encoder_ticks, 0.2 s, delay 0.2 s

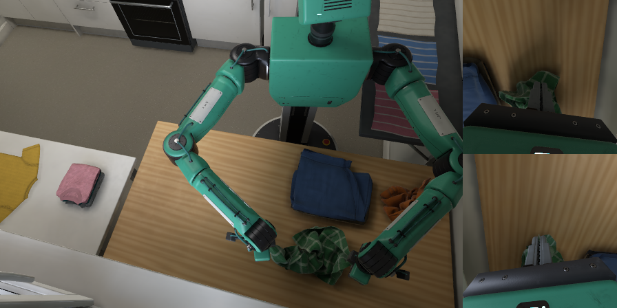R joints 89 30 -91 80 89 -88 -50, 688 -160 927, 2 0 -100, -98 -18 -2, 2. L joints 88 24 -89 70 88 -90 -71, 722 148 929, 0 1 -100, 89 -45 0, 2. Torso joints 593. Base. Camera 837 -146 1984, -42 -13 -90, -10 99 -9
3064,2387,1012,2958,3058,1049,1480,2,3051,2325,1041,2843,3045,1024,1235,2,593,0,0,2048

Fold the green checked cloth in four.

3095,2418,1025,2999,3081,1015,1647,0,3077,2314,1059,2845,3058,987,1418,0,593,0,0,2048
